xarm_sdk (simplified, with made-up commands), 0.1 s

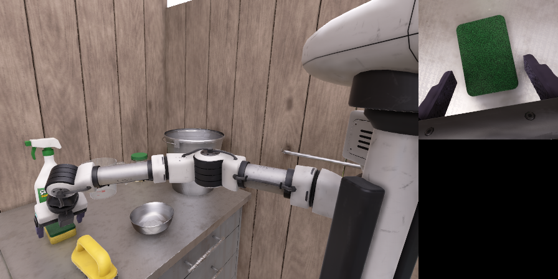R 539 727 40, 42 35 -84, 64 -77 0, 87. Camera -62 370 453, 96 -14 -23, -13 -99 4
arm.set_servo_cartesian([539.2, 727.1, 39.7, 179.7, -33.0, 40.2])
arm.set_gripper_position(672)

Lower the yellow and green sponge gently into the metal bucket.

arm.set_servo_cartesian([539.7, 726.2, 21.7, 179.7, -32.9, 40.3])
